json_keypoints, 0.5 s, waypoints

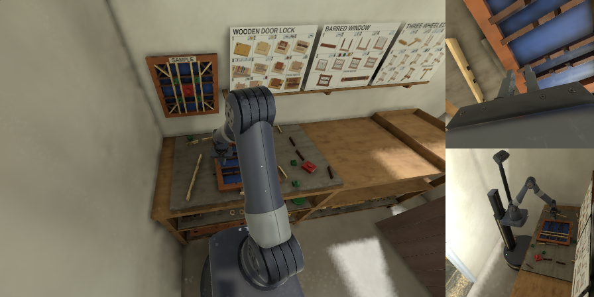R 521 75 89, 8 -1 -100, -16 -99 0, 22. Base. Head -8 48. Camera 19 142 769, 66 -10 -74, -15 -99 0
{"arm": {"points": [511.6, 75.7, 209.0, 524.2, 95.4, 89.4, 517.5, 53.9, 89.3]}, "base": [0.0, 0.0, 0.000], "head": [-0.148, 0.836]}

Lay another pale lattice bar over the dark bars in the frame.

{"arm": {"points": [497.8, 234.2, 205.0, 505.3, 254.2, 85.1, 493.4, 213.9, 85.0]}, "base": [0.0, 0.1, 0.000]}
